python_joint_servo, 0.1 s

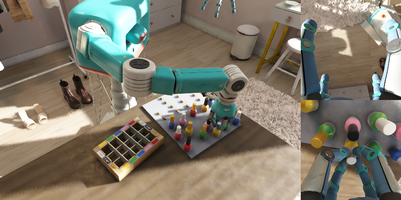R joints 82 55 -77 68 94 -84 10, 581 -332 72, 0 0 -100, 94 33 0, 13, tips 0 -12 124, 13 0 124, 0 14 124, -13 0 124. L joints 115 57 -82 87 -63 98 -35, 476 194 302, 0 0 -100, 0 -100 0, 126, tips 0 73 123, 73 0 123, 0 -73 123, -73 0 123. Torso joints 373. Base. Camera 518 -907 692, -25 69 -68, 94 33 -1
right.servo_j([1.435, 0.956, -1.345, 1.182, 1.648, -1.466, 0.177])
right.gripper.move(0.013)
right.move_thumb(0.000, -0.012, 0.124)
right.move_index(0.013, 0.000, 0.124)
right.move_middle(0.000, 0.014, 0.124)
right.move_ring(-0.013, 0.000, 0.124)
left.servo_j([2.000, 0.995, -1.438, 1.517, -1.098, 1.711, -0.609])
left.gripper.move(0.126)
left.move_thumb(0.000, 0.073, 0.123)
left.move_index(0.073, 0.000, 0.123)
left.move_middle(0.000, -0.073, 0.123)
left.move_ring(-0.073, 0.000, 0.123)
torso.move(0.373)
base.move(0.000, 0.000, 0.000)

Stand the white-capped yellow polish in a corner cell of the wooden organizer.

right.servo_j([1.434, 0.956, -1.345, 1.183, 1.647, -1.465, 0.177])
right.gripper.move(0.000)
right.move_thumb(0.000, 0.003, 0.114)
right.move_index(-0.009, 0.000, 0.109)
right.move_middle(0.000, -0.008, 0.110)
right.move_ring(0.009, 0.000, 0.109)
left.servo_j([2.000, 0.996, -1.437, 1.518, -1.098, 1.711, -0.609])
